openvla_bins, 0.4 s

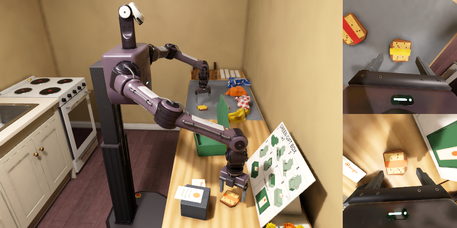R 269 353 1087, 5 89 45, 79 24 -56, 91. L 251 -107 1967, 4 89 45, -98 13 -17, 92. Base. Camera 870, -4 -89 -45

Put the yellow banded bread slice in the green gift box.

128 128 128 128 128 128 212 128 136 131 128 128 128 212 128 128 128
